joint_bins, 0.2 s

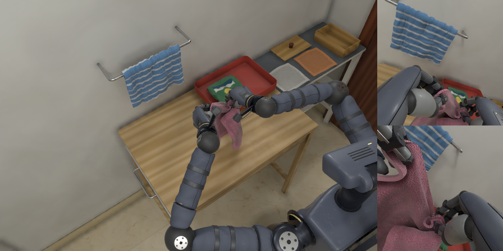R joints 110 11 -82 91 52 -89 78, 599 51 1100, 38 2 -92, 92 0 38, 4, tips 16 43 122, 24 63 127, 2 62 127, -12 53 122, -28 54 110. L joints 111 62 -77 111 81 -56 103, 564 163 1182, 32 -81 -49, -93 -38 1, 0, tips 19 -48 121, 21 -59 126, 4 -51 123, -13 -50 122, -27 -52 109. Torso joints 558. Base. Camera -53 549 2099, 53 -24 -81, -50 -86 -8

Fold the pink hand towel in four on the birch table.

128 129 129 128 129 128 127 0 125 103 142 129 143 135 128 136 132 128 133 128 128 133 128 130 126 130 126 130 125 127 1 128 128 128 128 128 128 128 128 128 128 128 128 128 128 128 128 128 128 128
